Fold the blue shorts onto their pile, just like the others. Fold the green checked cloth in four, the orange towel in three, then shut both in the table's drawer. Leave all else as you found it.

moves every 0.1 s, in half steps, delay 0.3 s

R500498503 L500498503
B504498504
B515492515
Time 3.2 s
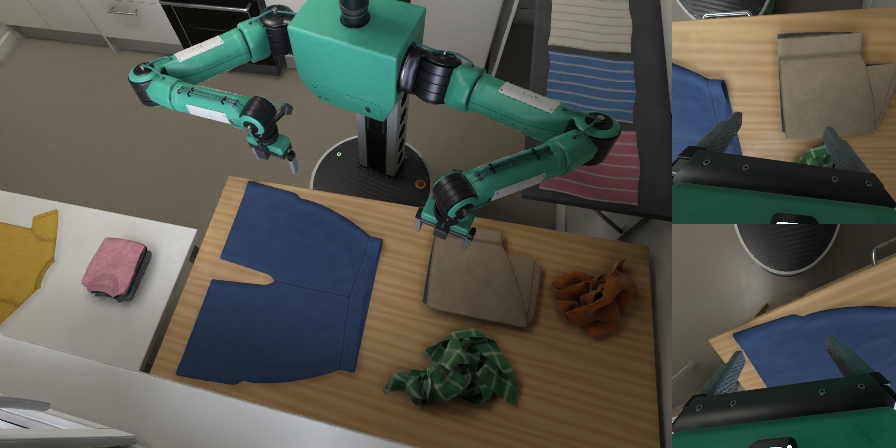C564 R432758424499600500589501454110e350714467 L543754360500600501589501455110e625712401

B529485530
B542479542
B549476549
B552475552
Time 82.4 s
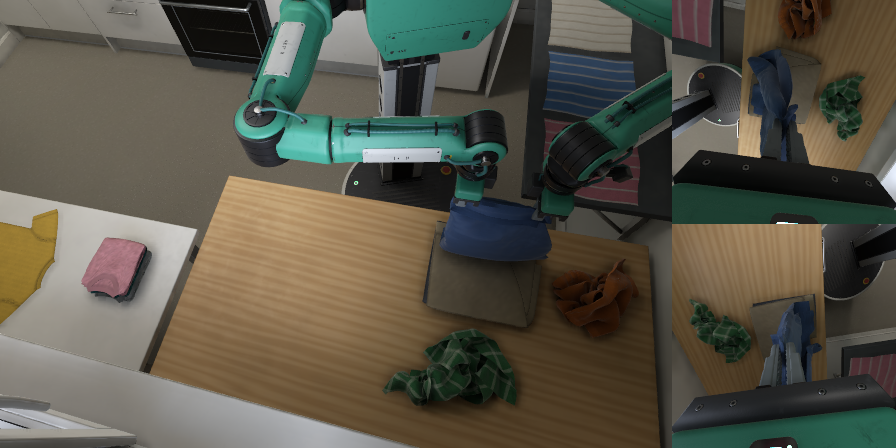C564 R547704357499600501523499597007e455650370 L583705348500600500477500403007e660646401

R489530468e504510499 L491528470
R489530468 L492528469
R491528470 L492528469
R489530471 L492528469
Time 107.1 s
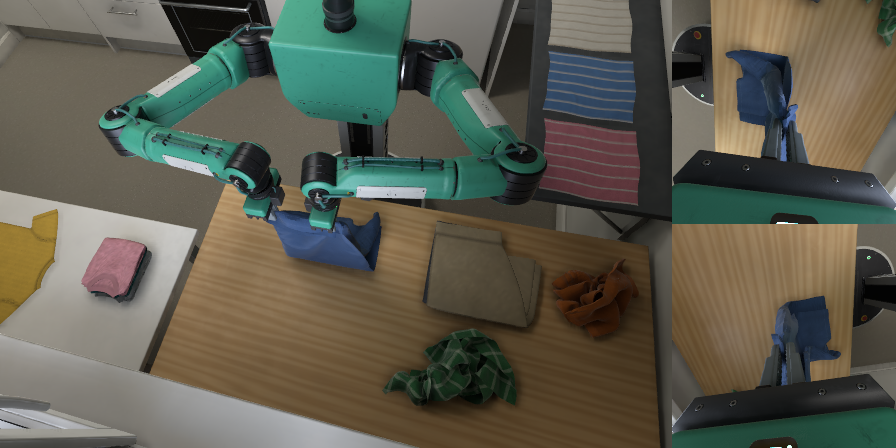C564 R440727366500600500523500597007e359690408 L476728358500600500477500403007e568681362

hold
hold
hold
hold
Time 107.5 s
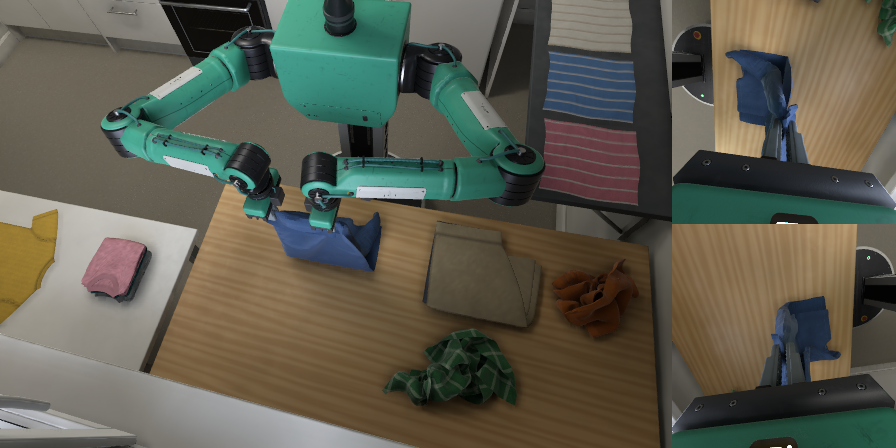C564 R440727366500600500523500597007e360692408 L476728358500600500477500403007e568683362

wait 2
R498506494 L498506494
R496514484 L497514485
R493524473 L493524473
R491530467 L493530466
R490536463498500501500 L489536461
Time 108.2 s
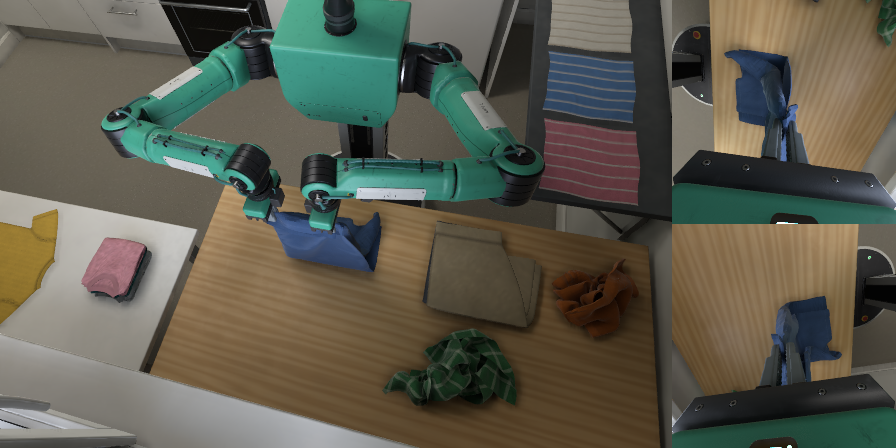C564 R440728365500600500523500597007e360692408 L476729357500600500477500403007e568683362

R491540460 L490538458
R490540458 L490538458
R488540457 L490540458
R490540458 L488540459e483522493
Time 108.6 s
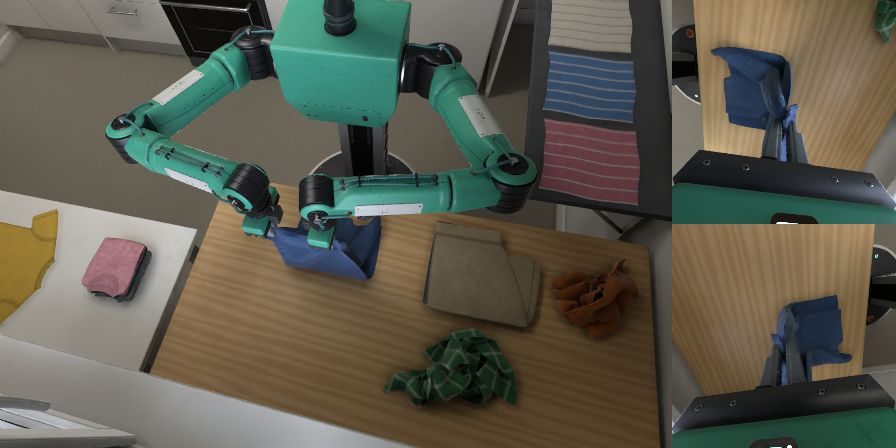C564 R438735358500600500523500597007e360696407 L474736349500600500477500403007e566687361

R488542459 L490540458e481518494
R490540458 L491538460
R491540460 L491540460
R491540460 L491542460
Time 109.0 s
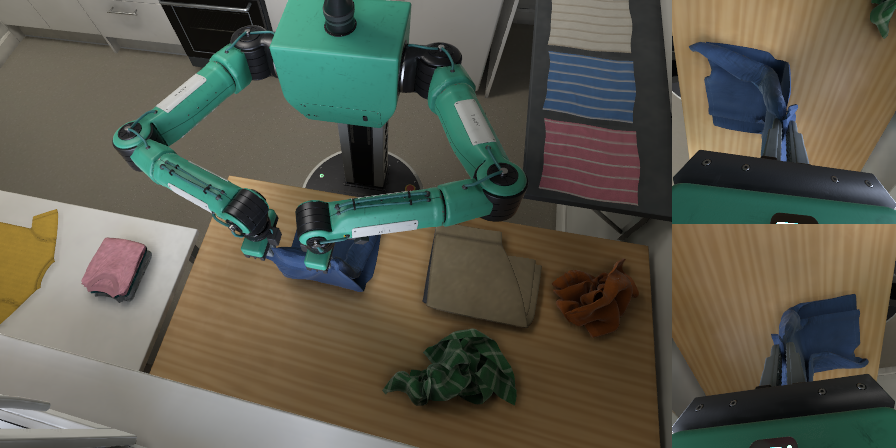C564 R436744348500600500523500597007e362701405 L472745340500600500477500403007e563692359

R488542459 L491542460500500500500
R489542461e516516488 L488542459
R491542460 L488540459
R491540460 L491540460498500501500
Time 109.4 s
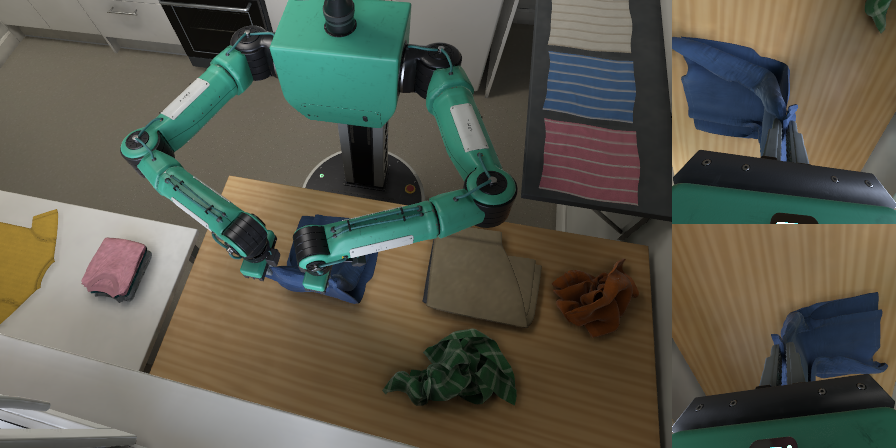C564 R433753339500600500524500597007e365705402 L470754331500600500477500403007e559697358

R491542460 L491542460
R491542460 L491542460
R488540459 L491540460e466520497
R489542461 L489540461
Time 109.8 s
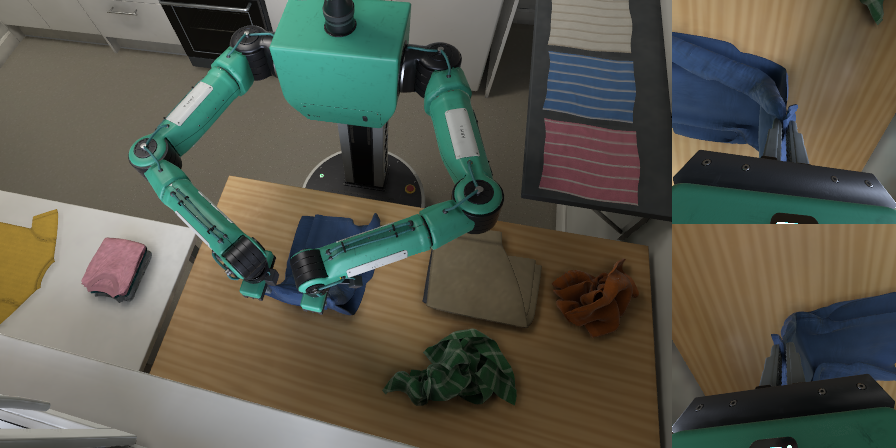C564 R431762330500600500524500597007e369709400 L467763322500600500477500403007e554702357

R489542461 L491540460
R491542460498498501500 L490542463
R492544461 L492544461
R492544464e537518483 L492546464
